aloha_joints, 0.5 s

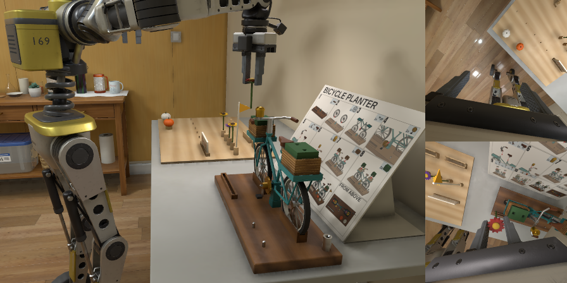R joints 54 95 -45 97 94 -99 2, 332 -523 292, -1 0 -100, 3 -100 0, 32. L joints 122 53 -96 117 116 -98 65, 354 197 381, 0 0 -100, 0 -100 0, 110. Torso joints 484. Base. Camera -334 -1144 404, 62 73 -30, 76 -65 1
[2.129, 0.918, -1.683, 2.037, 2.024, -1.715, 1.135, 1.00, 0.940, 1.662, -0.786, 1.694, 1.644, -1.725, 0.031, 0.29, 0.484, 0.000, 0.000, 0.000]

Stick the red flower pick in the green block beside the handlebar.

[2.130, 0.918, -1.683, 2.037, 2.024, -1.715, 1.135, 1.00, 0.920, 1.727, -0.817, 1.553, 1.662, -1.689, -0.125, 0.00, 0.484, 0.000, 0.000, 0.000]
